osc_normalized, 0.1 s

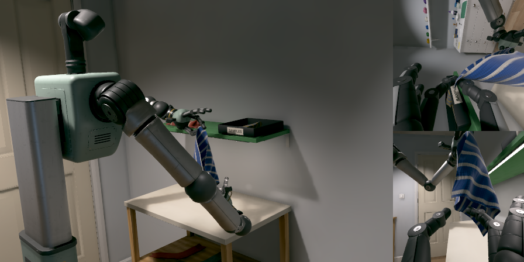R 513 -99 172, 9 90 43, 99 -11 1, 28, tips 0 -24 145, 23 101 130, 0 22 147, -23 102 130. L 566 -43 407, 17 -94 -31, -6 30 -95, 0, tips 0 6 145, 23 -77 145, 0 -6 148, -23 -77 145. Base. Camera -576 -1282 701, 66 73 -18, 74 -67 -6

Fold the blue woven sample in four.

[0.000, 0.000, 0.000, 0.000, 0.000, 0.000, 0.56, 0.000, 0.000, 0.000, 0.000, 0.000, 0.000, 0.000, 0.000, 0.000, 0.000, 0.000, 0.000, 0.000, 0.000, 0.000, 0.000, 0.000, 0.000, 1.00, 0.000, 0.000, 0.000, 0.000, 0.000, 0.000, 0.000, 0.000, 0.000, 0.000, 0.000, 0.000, 0.000, 0.000, 0.000]
